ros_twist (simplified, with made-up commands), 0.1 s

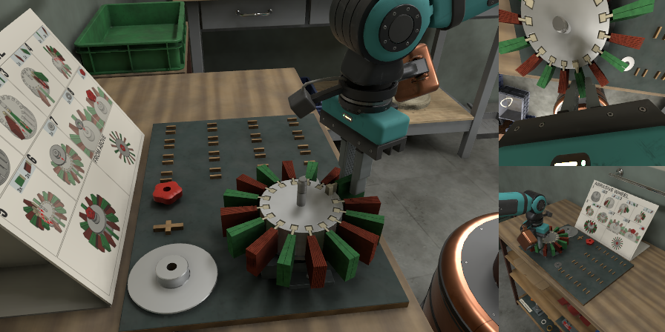R 621 178 90, 0 0 -100, 49 -87 0, 13. Camera 755 647 441, 2 -82 -57, -100 -1 -1

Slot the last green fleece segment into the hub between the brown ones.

twist: {linear: {x: -0.001, y: 0.000, z: -0.031}, angular: {x: 0.00, y: 0.00, z: 0.00}}
gripper: {position: 0.000}
